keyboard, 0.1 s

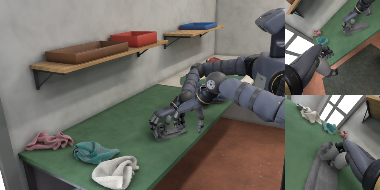R 47 615 1244, -33 93 -12, -88 -36 -33, 25, tips 15 27 125, 21 67 125, 4 67 125, -12 66 122, -28 67 109. L 158 454 932, 0 100 0, 77 0 -64, 52, tips 15 -13 124, 21 -80 125, 4 -80 125, -13 -81 122, -27 -83 109. Base. Camera 647, -2 32 95, 100 5 0

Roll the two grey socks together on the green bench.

R> d1 r1 l1 z10 thumb 0 -5 0 index 0 4 -1 middle 0 5 0 ring 0 5 0 little 1 5 0
